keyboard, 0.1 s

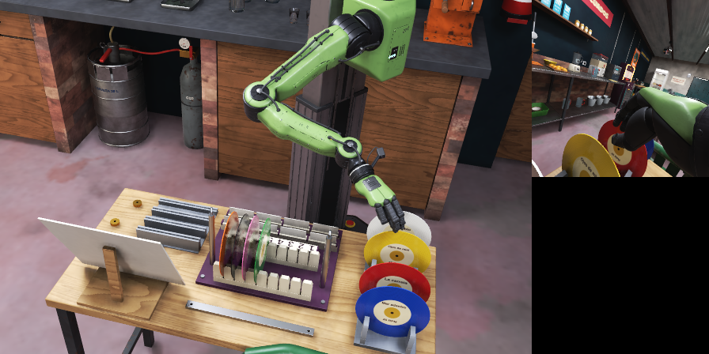R 365 953 1072, 43 82 -37, 16 -47 -87, 12, tips 15 33 125, 24 60 125, 7 60 125, -10 41 65. Base. Camera 1956, 2 60 80, 100 -4 0

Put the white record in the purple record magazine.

> d6 r1 w13 i1 e4
